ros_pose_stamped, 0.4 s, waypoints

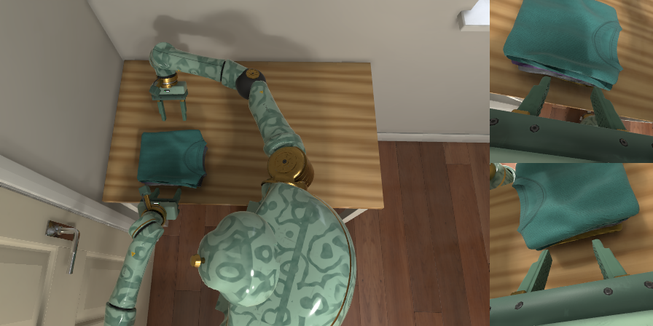R 519 -380 918, -21 56 -80, 96 28 -5, 62. L 442 -124 916, 15 -67 -73, -96 -27 5, 61. Base. Camera 97 43 2015, 12 -29 -95, -95 -31 -3
right_pose: {position: {x: 0.5191, y: -0.3798, z: 0.9181}, orientation: {x: -0.576, y: -0.755, z: -0.168, w: 0.265}}
right_gripper: {position: 0.0615}
left_pose: {position: {x: 0.4415, y: -0.1240, z: 0.9158}, orientation: {x: 0.745, y: -0.556, z: 0.281, w: 0.241}}
left_gripper: {position: 0.0608}
base: {forward: 0.0000, left: 0.0000, turn_left: 0.000}

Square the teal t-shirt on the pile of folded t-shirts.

right_pose: {position: {x: 0.4982, y: -0.3967, z: 0.8873}, orientation: {x: -0.560, y: -0.742, z: -0.217, w: 0.298}}
left_pose: {position: {x: 0.4173, y: -0.1207, z: 0.8856}, orientation: {x: 0.736, y: -0.559, z: 0.303, w: 0.233}}
base: {forward: 0.0001, left: -0.0002, turn_left: 0.001}
